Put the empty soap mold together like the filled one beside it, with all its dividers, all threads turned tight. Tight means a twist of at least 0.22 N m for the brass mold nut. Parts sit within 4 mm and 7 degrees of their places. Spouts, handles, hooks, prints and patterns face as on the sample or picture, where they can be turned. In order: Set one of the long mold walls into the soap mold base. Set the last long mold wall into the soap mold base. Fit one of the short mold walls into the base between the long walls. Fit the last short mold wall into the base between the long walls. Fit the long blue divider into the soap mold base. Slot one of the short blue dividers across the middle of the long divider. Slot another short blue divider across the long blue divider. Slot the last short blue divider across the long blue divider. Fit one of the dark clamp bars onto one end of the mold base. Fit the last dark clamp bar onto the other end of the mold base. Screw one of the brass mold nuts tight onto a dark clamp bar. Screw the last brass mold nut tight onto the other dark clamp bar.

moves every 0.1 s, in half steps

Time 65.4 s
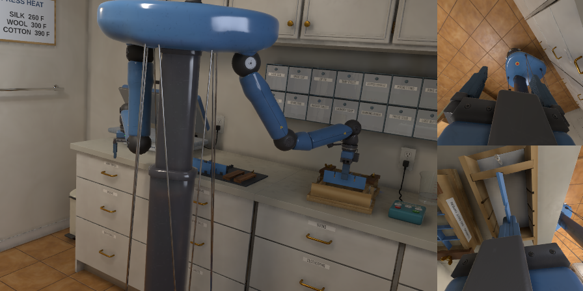C512 R652618687500600500457500410003e576575666 L396626727500600500599500512094e425589656

R500508500
hold
hold
R500500500
hold
R499502498
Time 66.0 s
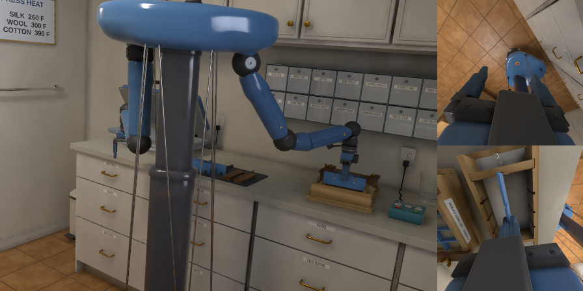C512 R652620687500600500457500410003e576575666 L396626727500600500599500512094e425589656

R499514498
R500528500
R500534500
R500534500
R500532500
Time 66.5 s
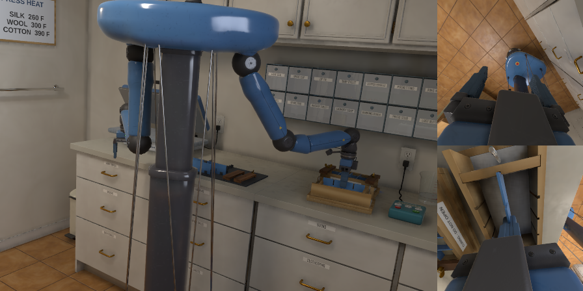C512 R652628687500600500457500410003e575575666 L397626727500600500599500512094e425589656

R500526500
R500518500
R499512498
R500506500
hold
hold
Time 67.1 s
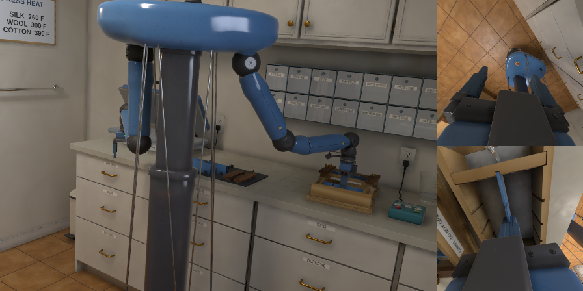C512 R652632687500600500457500410003e575576666 L396626727500600500599500512094e425589656

R500502500500500500513
hold
hold
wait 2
R500500500
R497492500
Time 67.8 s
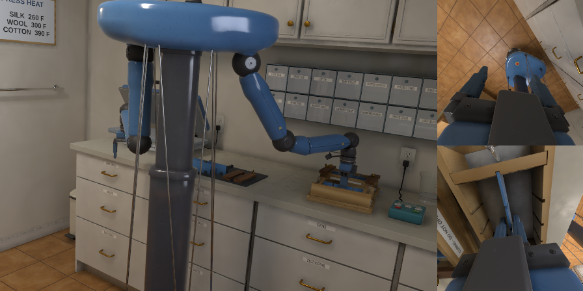C512 R652632687500600500457500410016e575576666 L397626727500600500599500512094e425589656

R496478501
R489466505
R476454512500502500500
R456450521
R432454532500502497500
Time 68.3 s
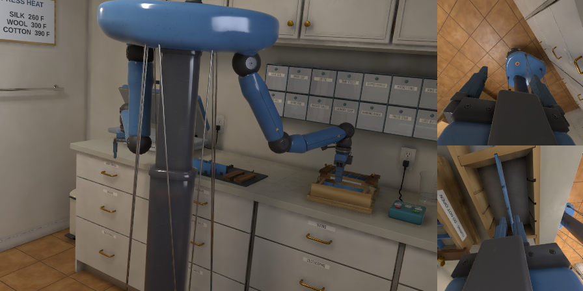C512 R644621690501600500456501410016e571578666 L397626727500600500599500512094e425589656

R415468542503502493500
R407478548504502492500
R404488547504502495500
R402496549505502497500
R402500549505502497500
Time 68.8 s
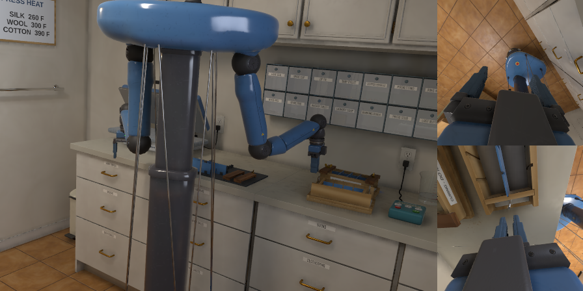C512 R618617703508600504454507411016e551586665 L396626727500600500599500512094e425589656

R404502547504502499500
R404502547504502499500
R402500549506502501500
R401500547
R401500547502502503500
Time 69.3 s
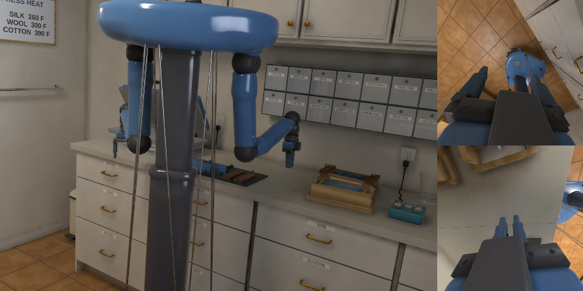C512 R591617716508599507453510413016e535589661 L396626727500600500599500512094e425589656

R402502549503502505500
R402502549
R401502550503502505500
R401500550503502505500
R401502547503502505500
